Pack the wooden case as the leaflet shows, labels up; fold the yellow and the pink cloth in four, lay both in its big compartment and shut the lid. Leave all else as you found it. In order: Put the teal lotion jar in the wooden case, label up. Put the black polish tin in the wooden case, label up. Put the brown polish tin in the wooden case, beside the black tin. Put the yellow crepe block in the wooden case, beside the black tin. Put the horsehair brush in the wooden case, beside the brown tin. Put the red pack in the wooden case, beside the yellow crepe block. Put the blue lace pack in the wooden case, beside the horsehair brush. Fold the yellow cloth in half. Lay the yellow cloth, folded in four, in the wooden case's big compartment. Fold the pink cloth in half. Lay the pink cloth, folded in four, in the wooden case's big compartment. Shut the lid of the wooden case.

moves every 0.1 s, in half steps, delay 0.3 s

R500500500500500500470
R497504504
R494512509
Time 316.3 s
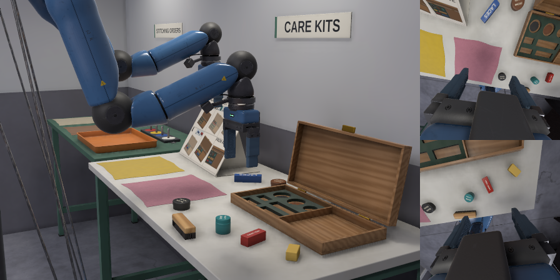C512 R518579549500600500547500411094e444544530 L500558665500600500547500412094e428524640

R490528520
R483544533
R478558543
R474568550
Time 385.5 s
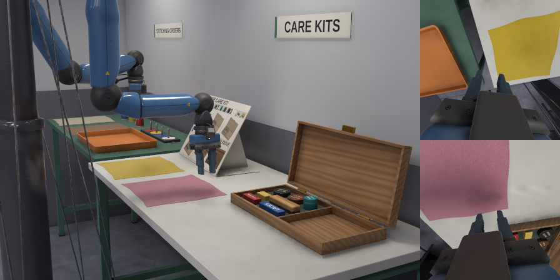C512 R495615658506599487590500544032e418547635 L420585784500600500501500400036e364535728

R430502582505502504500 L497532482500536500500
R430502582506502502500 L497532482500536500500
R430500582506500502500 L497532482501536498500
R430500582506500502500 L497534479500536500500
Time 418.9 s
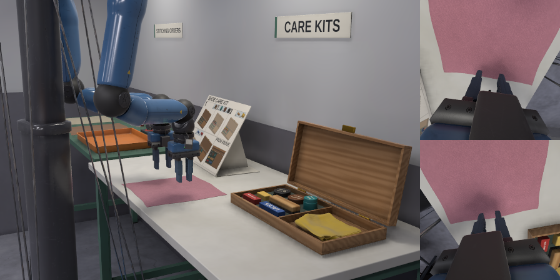C512 R477619646501600500591500542024e434543582 L456620692500600500409500458036e377547686

R500500500
L501500498
L503500499
hold
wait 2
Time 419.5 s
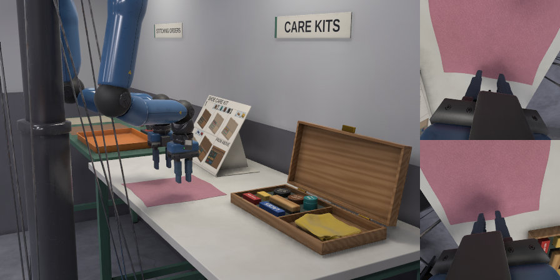C512 R477620647500600500591500542024e434543582 L456620692500600500409500458036e377547686

R501508498500498500512 L499508497
R501520498 L497518497499498502500
R501530498 L496526498
R501534498499498502500 L496534498500498500500
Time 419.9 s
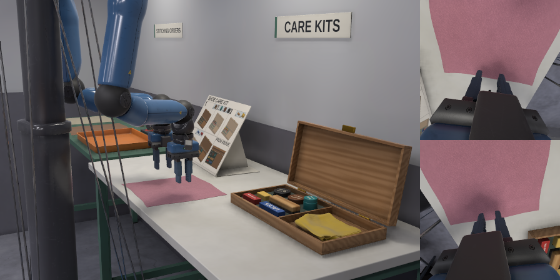C512 R477620647500600500591500542024e434543582 L456620692500600500409500458036e377547686

R501534498 L498534499
R500530500 L498530499
R500524500 L498524499
R500520500 L498520499
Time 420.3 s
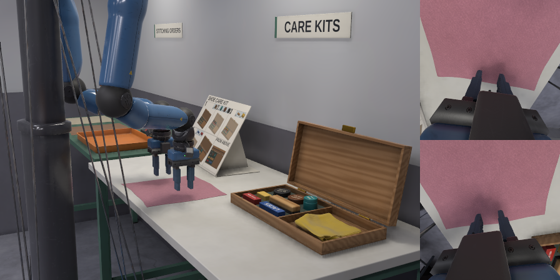C512 R478627646500600500590501544036e435543583 L455627691500600500410500457036e378547686

R498518499 L500518500
R500514500 L500514500
R500508500
hold
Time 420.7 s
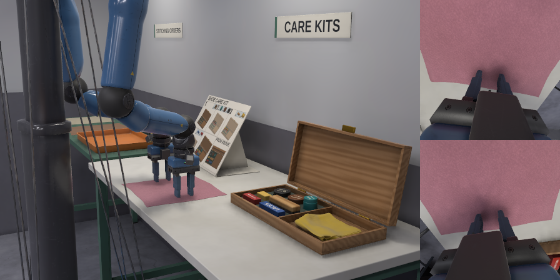C512 R478632646500600500590501544036e436544585 L455632691500600500410500456036e380547686

hold
R500504500500500500495 L500504500499500502495
hold
L500504500500500500500
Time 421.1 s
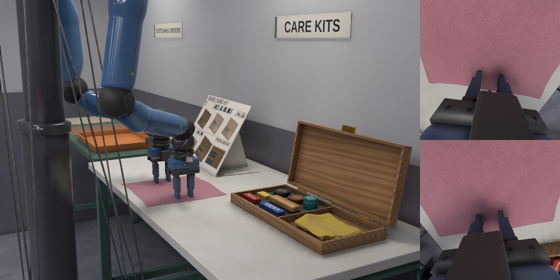C512 R477633646500600500590500544036e436544585 L455633691500600500410500456036e380547686

hold
R500504500499500502495 L499504502500500500495
hold
R499504497500500500495 L498504499499500502495
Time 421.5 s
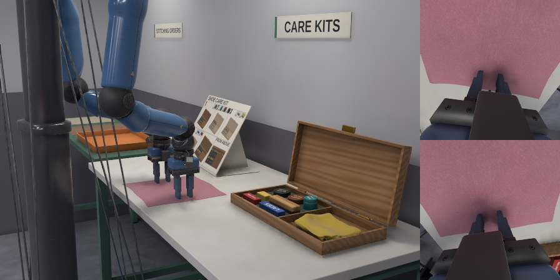C512 R477633646500600500590500544031e436544585 L455633691500600500410500456031e381547686

hold
R498504499500500500495 L500504500500500500495
hold
R501504498499500502495 L497504501500500500495
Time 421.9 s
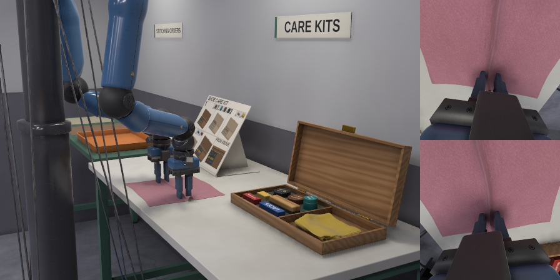C512 R478633646500600500590500544021e436544585 L455633691500600500410500456022e381547686

hold
R500504500500500500497 L498504499499500502497
hold
R498504499500500500497 L500504500500500500497
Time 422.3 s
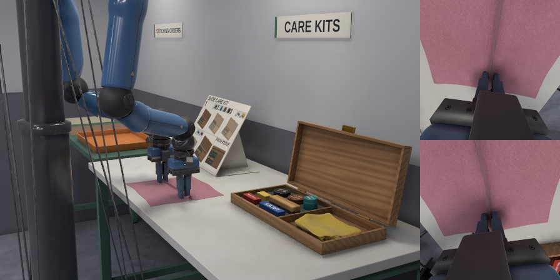C512 R478633646500600500590500544012e436544585 L455633691500600500410500456012e380547686

hold
R499504497499500502497 L497504501500500500497
hold
R500502500 L498500499
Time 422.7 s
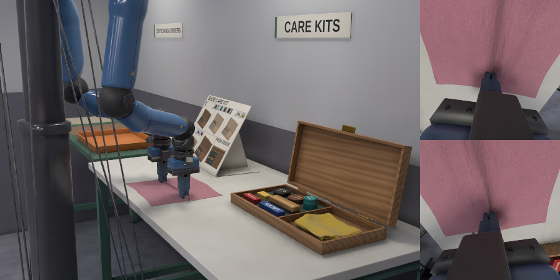C512 R477633646500600500590500544003e436544585 L456633691500600500410500456003e381547686

R500496500 L498496499499500502505
R501490498 L500490500
R499484497500500500505 L502484501
R498478499 L500476500
